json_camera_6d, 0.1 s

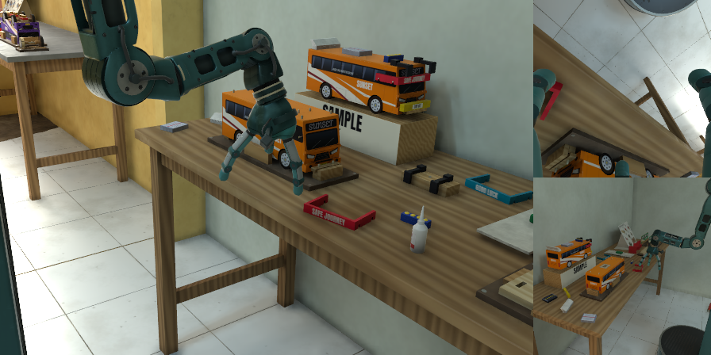R -5 -16 1134, -14 81 57, -79 -44 43, 148, tips 0 -84 153, 73 42 153, -73 42 153. Base. Camera 481, 3 -93 -36
{"arm": {"position": [-0.005, -0.016, 1.134], "rotation": [-0.603, 0.391, -0.695, -0.785, -0.444, 0.431], "gripper": 0.148, "thumb": [0.000, -0.084, 0.153], "index": [0.073, 0.042, 0.153], "middle": [-0.073, 0.042, 0.153]}, "base": [0.000, 0.000, 0.000]}

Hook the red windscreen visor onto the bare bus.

{"arm": {"position": [0.057, -0.008, 1.117], "rotation": [-0.413, 0.398, -0.819, -0.906, -0.273, 0.325], "gripper": 0.148, "thumb": [0.000, -0.084, 0.153], "index": [0.073, 0.042, 0.153], "middle": [-0.073, 0.042, 0.153]}, "base": [0.000, 0.000, 0.000]}
